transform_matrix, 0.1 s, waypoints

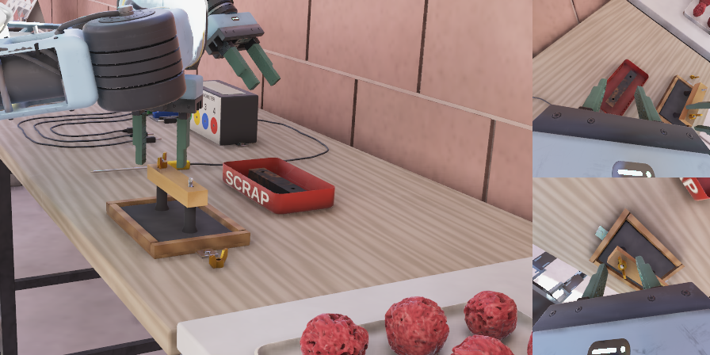R 439 -1 94, 0 0 -100, 95 -32 0, 50. L 609 163 184, 51 -49 -71, -69 -72 0, 50. Base. Camera 387 -1215 415, 16 95 -28, 99 -16 4
right matrix: 0.324 0.946 0.003 0.439 0.946 -0.324 0.002 -0.001 0.003 0.002 -1.000 0.094; gripper: 0.050
left matrix: 0.512 -0.692 0.510 0.609 -0.489 -0.722 -0.489 0.163 0.706 0.001 -0.708 0.184; gripper: 0.050
base: 0.000 0.000 0.000

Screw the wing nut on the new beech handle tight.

right matrix: 0.314 0.949 0.005 0.438 0.949 -0.314 0.005 -0.002 0.006 0.003 -1.000 0.095; gripper: 0.010
left matrix: 0.512 -0.692 0.509 0.610 -0.489 -0.722 -0.489 0.163 0.706 0.001 -0.708 0.183
